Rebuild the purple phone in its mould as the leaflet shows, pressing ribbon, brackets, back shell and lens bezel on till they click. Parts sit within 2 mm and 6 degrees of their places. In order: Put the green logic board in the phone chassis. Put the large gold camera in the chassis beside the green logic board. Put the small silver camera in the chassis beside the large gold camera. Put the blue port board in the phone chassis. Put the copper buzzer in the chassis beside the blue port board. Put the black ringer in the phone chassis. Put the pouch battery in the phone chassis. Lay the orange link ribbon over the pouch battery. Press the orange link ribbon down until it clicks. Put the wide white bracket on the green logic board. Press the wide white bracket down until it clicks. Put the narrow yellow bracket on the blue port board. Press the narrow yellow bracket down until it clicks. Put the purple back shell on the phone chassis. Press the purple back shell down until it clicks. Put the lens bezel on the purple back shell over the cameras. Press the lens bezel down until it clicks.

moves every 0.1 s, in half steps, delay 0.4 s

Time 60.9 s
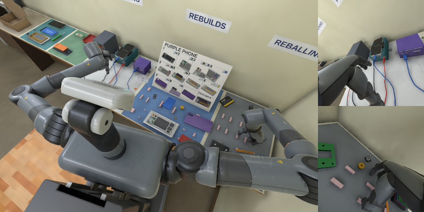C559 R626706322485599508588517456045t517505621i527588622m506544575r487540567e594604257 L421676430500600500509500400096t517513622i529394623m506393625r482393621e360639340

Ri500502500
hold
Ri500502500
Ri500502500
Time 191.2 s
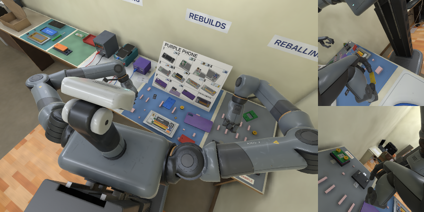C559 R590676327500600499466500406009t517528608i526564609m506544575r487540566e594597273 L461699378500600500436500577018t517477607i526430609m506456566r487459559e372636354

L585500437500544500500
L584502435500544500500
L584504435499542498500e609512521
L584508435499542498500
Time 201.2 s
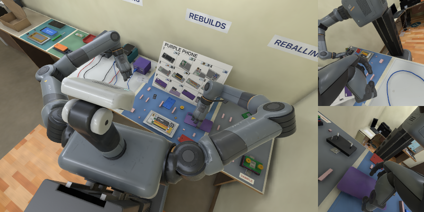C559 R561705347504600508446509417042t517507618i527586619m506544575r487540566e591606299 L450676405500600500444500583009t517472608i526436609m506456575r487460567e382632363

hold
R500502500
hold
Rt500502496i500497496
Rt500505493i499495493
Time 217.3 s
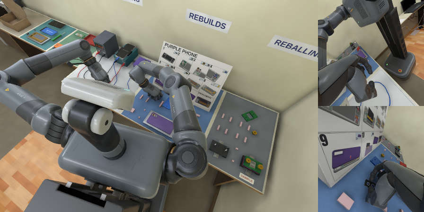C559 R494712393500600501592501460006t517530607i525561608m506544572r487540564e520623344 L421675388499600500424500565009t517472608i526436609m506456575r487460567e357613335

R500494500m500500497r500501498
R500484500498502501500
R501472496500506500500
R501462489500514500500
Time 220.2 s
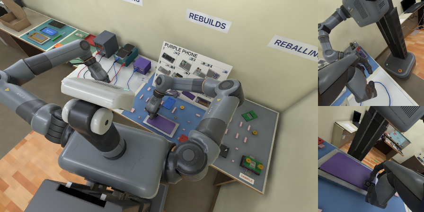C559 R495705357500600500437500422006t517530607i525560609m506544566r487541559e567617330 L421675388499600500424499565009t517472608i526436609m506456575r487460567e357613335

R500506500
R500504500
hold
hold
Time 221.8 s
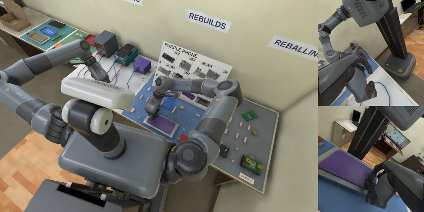C559 R494707357500600500436500423007t518529607i525561609m506544566r487541559e567618331 L421675388499600500424500565009t517472608i526436609m506456575r487460567e357613335

Rm500500505r500500503
Rt500503500i500497500r500500502
R500496500t500505500i500495500
R500492500r500500501
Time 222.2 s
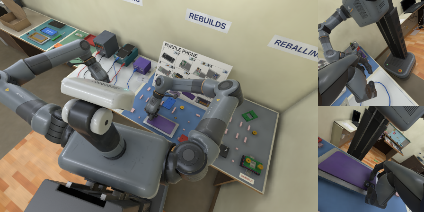C559 R494706357500600500436500423009t518528607i525564609m506544570r487540563e567618331 L421675388499600500424500565009t517472608i526436609m506456575r487460567e357613335

R498494501i500495500
Ri500495500
Rt500501500i500495500
R501500502t500503500i500495500
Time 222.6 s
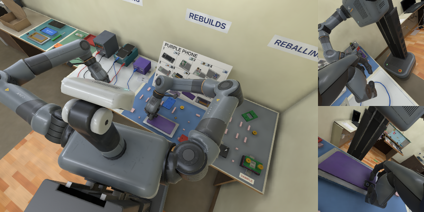C559 R494706357500600500436500423006t518530607i525562609m506544575r487540566e567618331 L421675388499600500424500565009t517472608i526436609m506456575r487460567e357613335

R501502502t500503500i500495500
R498504501t500504500i500496500
R498508501t500504500
R500512500t500504500
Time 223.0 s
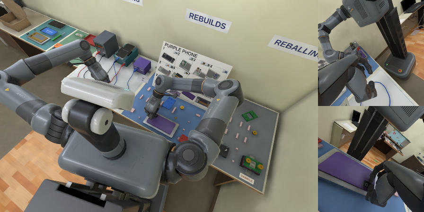C559 R494705357500600500436500423000t518533607i525556609m506544575r487540567e567617331 L421675388499600500424500565009t517472608i526436609m506456575r487460567e357613335

R502514499t500504500
R502516499t500504500
R502520499
R502522499t500501500
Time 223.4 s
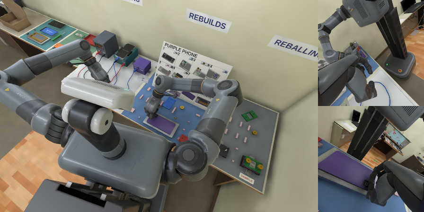C559 R493706357500600500436500423000t518537608i524551609m506544575r487540567e566618331 L421675388499600500424500565009t517472608i526436609m506456575r487460567e357613335

R502524499i500498499m500500499r500500499
R502526499m500500497r500500497
hold
Rt500501501m500500497r500500497
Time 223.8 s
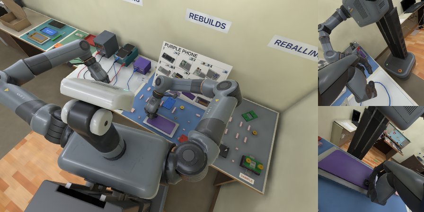C559 R493707357500600500436500423000t518539607i524551608m506544575r487540567e566619331 L421675387499600500424499565009t517472608i526436609m506456575r487460567e357613335

hold
Rm500500497r500501498
R504520499m500500498
R504500499t500497502i500504502m500499500r500501500
R506476500t500490503i501513503m500500504r500499503
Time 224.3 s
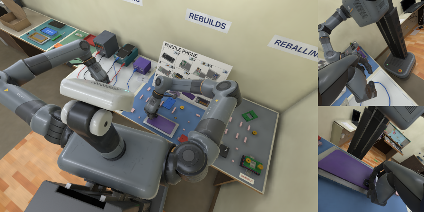C559 R493707357500600500436500423000t518538606i524551607m506544571r487540563e566619331 L421675387499600500424499565009t517472608i526436609m506456575r487460567e357613335

R519454501501508502500t500485503i502518502m500500505r500499505
R537442501501516502500t500487500i502515500m500501504
R560440499500522500500
R577442501498528501500m500500501e558460437
R586446504498530501500i500501500e555462432
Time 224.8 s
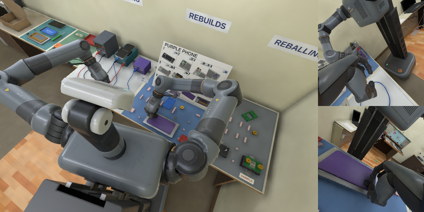C559 R494706357500600500436500423000t517536607i525555609m506543571r487541563e567618331 L421676388499600500424500565009t517472608i526436609m506456575r487460567e357613335

R590450503498530501500e551468427
R592454503500530500500
R592458503500528500500
R594462504500526500500
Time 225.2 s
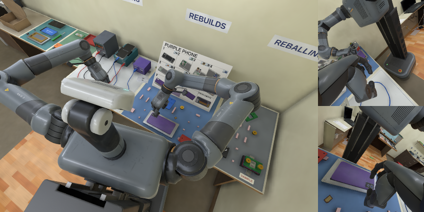C559 R506693358500600501425500434017t517523607i526569609m506544574r487540567e578609320 L421675388499600500424500565009t517472608i526436609m506456575r487460567e357613335

R595468506498522499500
R582478504498516499500
R565486504500510500500
R546492502500506500500
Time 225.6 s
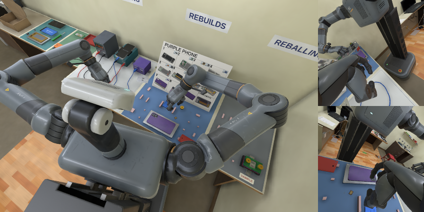C559 R526682358499600501412500453017t517523607i526570609m506544575r487540567e588604304 L421675388499600500424500565009t517472608i526436609m506456575r487460567e357613335

R529498501
R515500500
hold
hold
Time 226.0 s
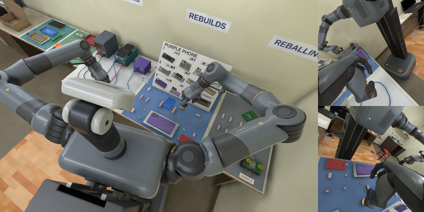C559 R544677359499600500406499465017t517523607i526570609m506544575r487540567e592603293 L421675388499600500424500565009t517472608i526436609m506456575r487460567e357613335

hold
hold
hold
hold
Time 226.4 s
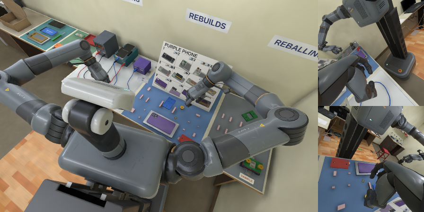C559 R548677359499600500406499466017t517523607i526570609m506544575r487540567e592603292 L421675388499600500424500565009t517472608i526436609m506456575r487460567e357613335

hold
hold
hold
hold
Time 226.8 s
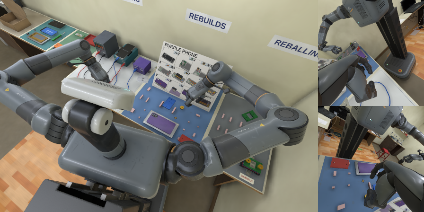C559 R548677359499600500406500466017t517523607i526570609m506544575r487540567e592603292 L421675388499600500424499565009t517472608i526436609m506456575r487460567e357613335

hold
hold
hold
hold
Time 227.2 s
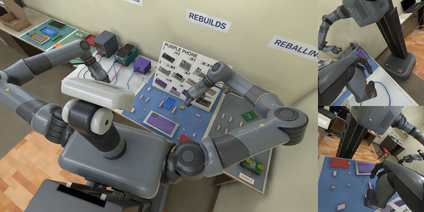C559 R548677359499600500406500466017t517523607i526570609m506544575r487540567e592603292 L421675388499600500424500565009t517472608i526436609m506456575r487460567e357613335

done
